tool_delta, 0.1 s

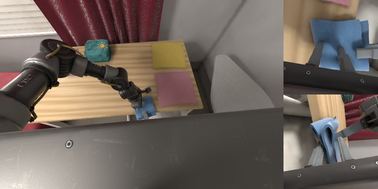R 18 748 196, -32 26 91, -9 -97 24, 34. L 4 739 265, 34 94 1, 3 0 -100, 36. Base. Camera 1616, 0 91 40, 100 0 0

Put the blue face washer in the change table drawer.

R499500497500500500488 L499501501500500500501 B500500500
